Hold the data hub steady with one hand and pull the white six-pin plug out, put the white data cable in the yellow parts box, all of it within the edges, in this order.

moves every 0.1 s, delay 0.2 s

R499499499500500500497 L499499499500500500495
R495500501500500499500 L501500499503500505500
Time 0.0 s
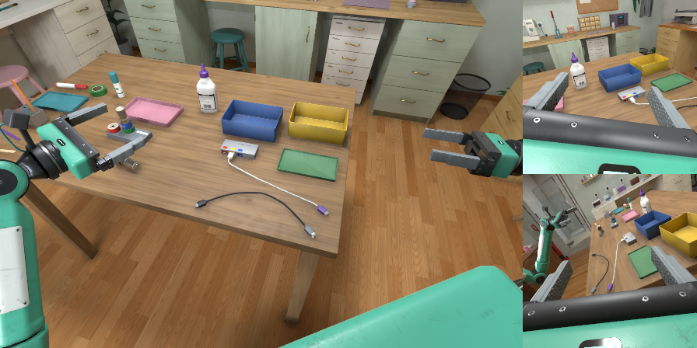C548 R584589357407507535536527589110e626627254 L428584364560508579576526440110e403641250

R489501504500499497496 L503502501508500513493
R483502507500499495500 L505503503513501524500
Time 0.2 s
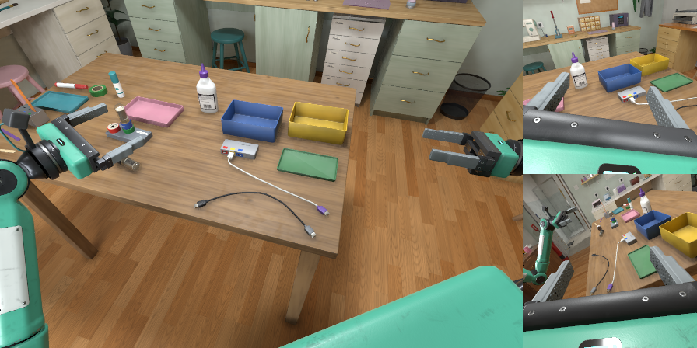C548 R583589357407507535536527589107e626627255 L428584364560508579575529440105e402641250

R478504510500499494497 L507504504518501534495
R474505511500498493500 L510506504521502539500
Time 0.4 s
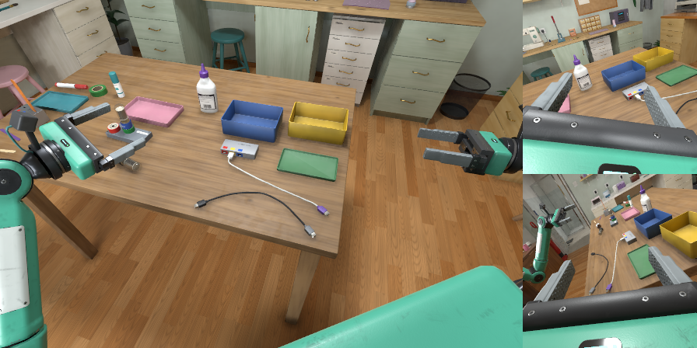C548 R580590359407511535536526590103e627626257 L429585365559511580568546443100e400640250

R471505513500498492497 L513507506521504540495
R470506514500498492500 L515508507520505541500
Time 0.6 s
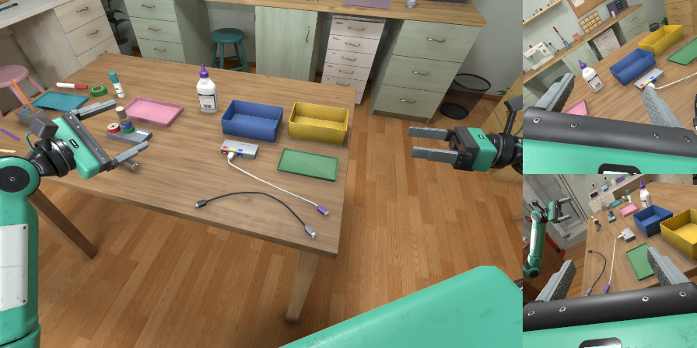C548 R574591362407515533536524590100e629625260 L432587366556515581549572452095e396638250

R470506514500498492497 L515509508519506541495
R469506514500498492500 L516509507518508541500
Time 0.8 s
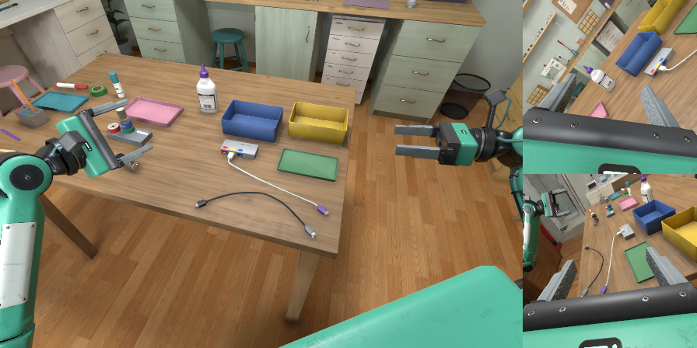C548 R568593365407521532536522591097e630622265 L435589368554520582522590463090e392635251

R469506514499498491497 L516509507518509541495
R469506514499498491500 L516509508518510540500
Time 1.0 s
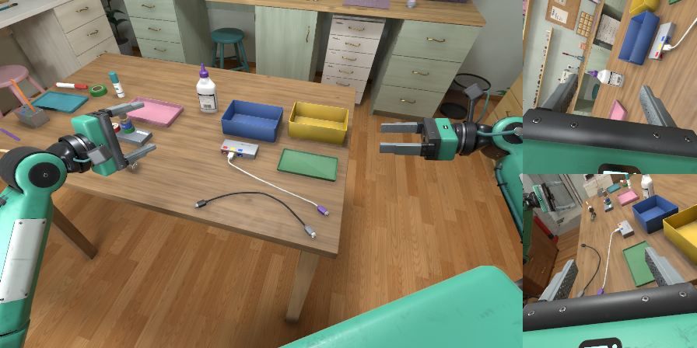C548 R561594368408527530536520591094e632619270 L439591370551526582490596476085e388631253

R469505515500498492496 L516508508517511540496
R469505515500498492500 L516509507516512541500
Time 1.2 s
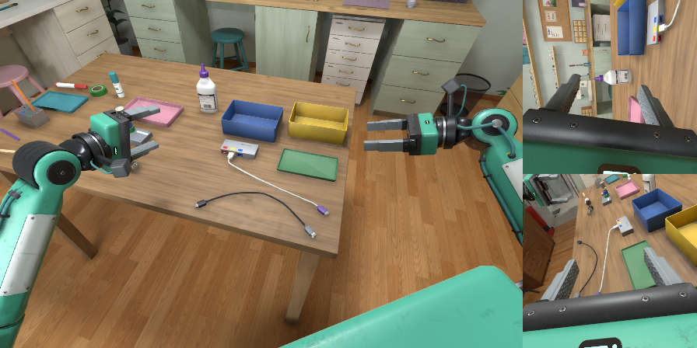C548 R554596372410533528535518592091e634615276 L442593372549530582460591490080e384627255

R470506514500498491497 L516509507515513541495
R470506514500498491500 L516509507515514540500
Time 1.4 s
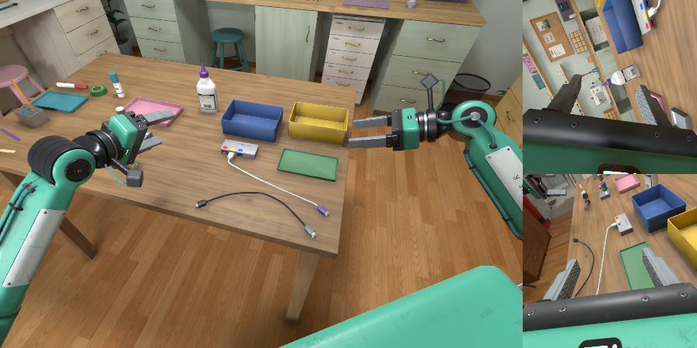C548 R547597375412539527535516592087e634612283 L446595374546535582433574506076e380622258

R469505515500498492497 L516508507514515540495
R469505515500498492500 L516509507513517540500
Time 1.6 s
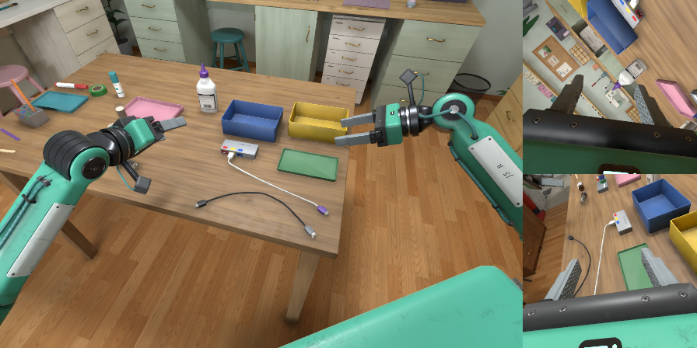C548 R541599378414545525534514593084e634608290 L450598376543540581415549521071e378617262

R469505514500498492497 L516509507512518540495
R469505514500498492500 L516509507512519539500
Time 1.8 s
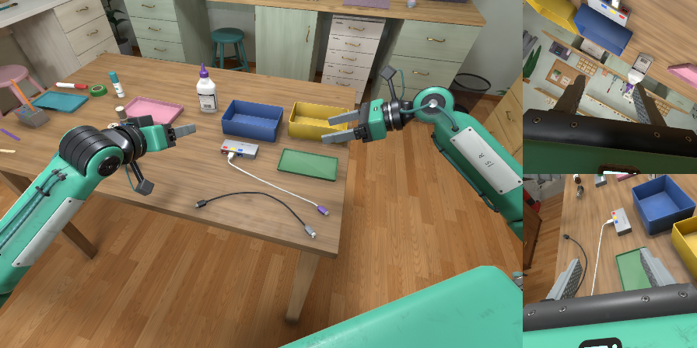C548 R534601382417550523533512593081e631606298 L453600378540545580408519535066e376611267

R469505515500498492497 L517509507511520539495
R469506515500498491500 L516510507511521539500
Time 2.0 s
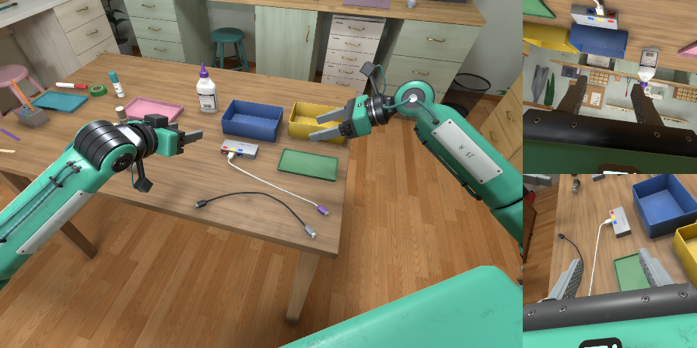C548 R528602385419555522533510594078e626606305 L457602379537549579413488549061e375604272

R469506514500498491497 L515510507510522538495e502465524
R470507514500498492500 L515511507509523538500e504463524
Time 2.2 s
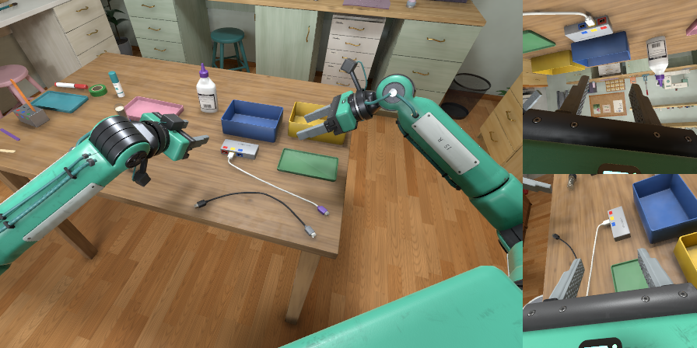C548 R521604389423560521532508594075e620606312 L460605381534554577430460559056e375597277

R471509513500498492496 L515511507509525537495
R471511513500498492500 L514512507508526537500
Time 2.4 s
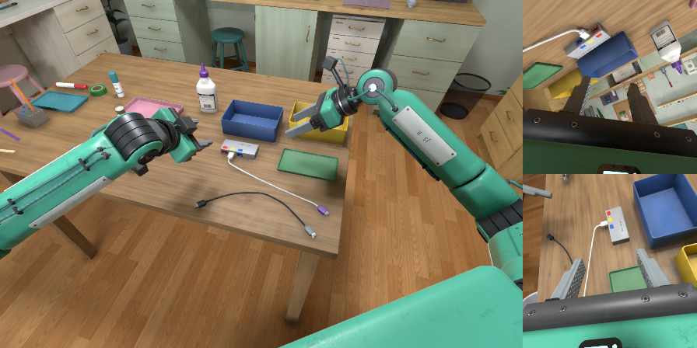C548 R515606392426565519531507595072e614606319 L464607383531558575456439566051e376589282

R471513512500498491500 L513513507507526536495
R474517511500499491500 L511515507507527536500
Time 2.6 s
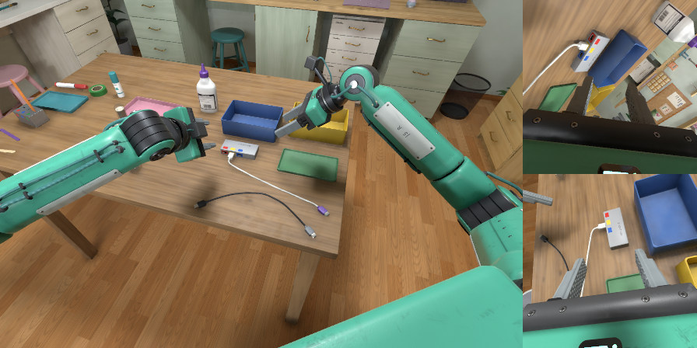C548 R508608395430569518529505595068e607606324 L467610385529562573489427567046e378582287

R477520509500499492500 L511516507506528535496
R480521507500498492500 L510515507505529534500
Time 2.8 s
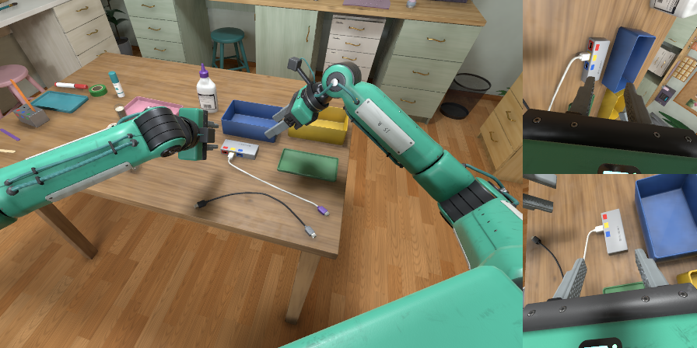C548 R502612398435574517529503596068e600606328 L469614387526566570523425562041e381575291

R484520505500498493500 L509516507505530534495
R488518504500499494500e481505506 L506517506505532533500
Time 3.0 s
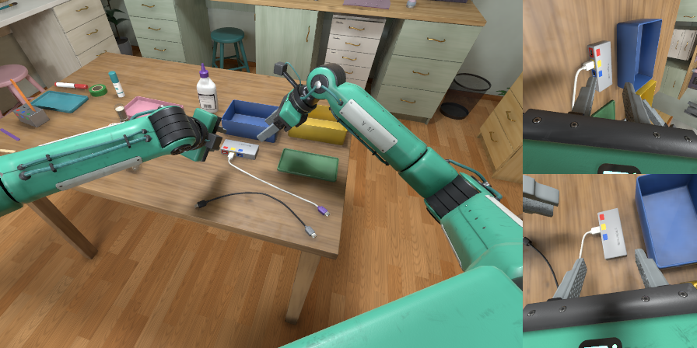C548 R498617400439578516527502596068e595606331 L472617389523570567554433551037e385568295

R491515502500499495500 L505516505504532532500
R494510500501499497500 L503514503503533531500
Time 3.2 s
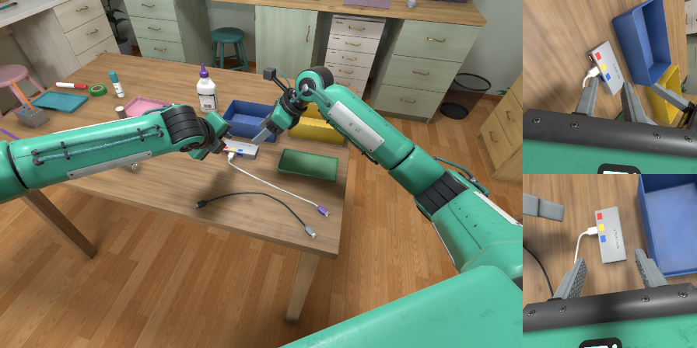C548 R495621401442580515526501596068e591607332 L473621391521574564579449533032e389563299

L502512502502534531500
L501508501501530526500
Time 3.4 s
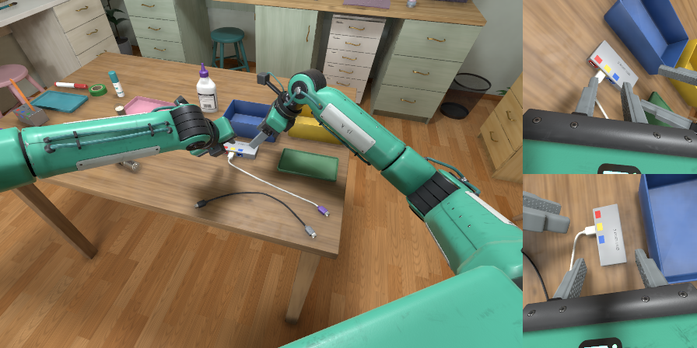C548 R494624401444582515525500597068e590608332 L474625392518577561595469511032e394557301

L500505500501523520500
L499503500501514512500
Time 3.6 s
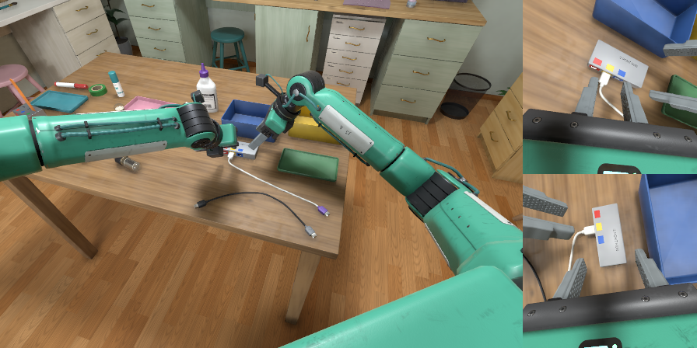C548 R494624401444582515525500597068e589608332 L474627392516580557599489487032e397553303

L500501499500506504500
hold
